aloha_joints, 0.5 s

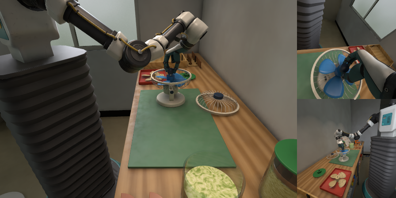R joints 29 36 82 75 -110 -70, 443 -358 186, -10 3 -99, 13 99 2, 22, tips 14 28 125, 25 67 126, 6 65 125, -10 43 56, -22 42 50. Torso joints 433. Base. Camera -258 -802 490, 66 57 -49, 63 -77 -5
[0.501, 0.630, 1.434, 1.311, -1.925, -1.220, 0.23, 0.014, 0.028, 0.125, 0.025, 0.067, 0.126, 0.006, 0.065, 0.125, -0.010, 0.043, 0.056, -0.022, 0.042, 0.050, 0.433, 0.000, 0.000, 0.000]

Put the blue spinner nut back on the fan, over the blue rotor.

[0.501, 0.626, 1.424, 1.304, -1.922, -1.230, 0.08, 0.016, 0.040, 0.121, 0.023, 0.061, 0.124, 0.006, 0.061, 0.124, -0.010, 0.043, 0.056, -0.022, 0.042, 0.050, 0.433, 0.000, 0.000, 0.000]
